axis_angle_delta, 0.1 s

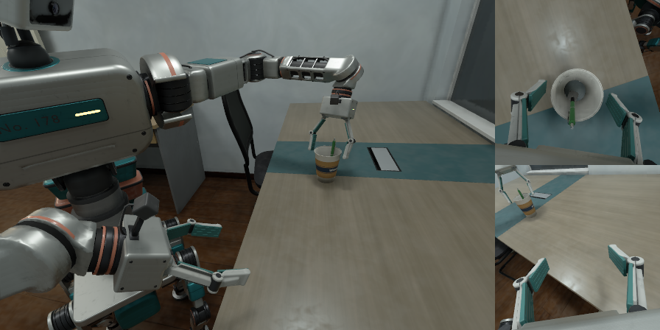R 541 212 144, 7 86 -50, 100 -8 0, 112. L 318 712 110, 9 -33 -94, -96 -27 0, 112. Camera 850 99 485, -77 43 -46, 52 85 -8

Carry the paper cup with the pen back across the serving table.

right position: 0.0 0.0 0.0; rotation: -0.57 0.00 -0.82 0.1
left position: -0.1 0.3 1.1; rotation: 0.17 0.87 0.47 0.1
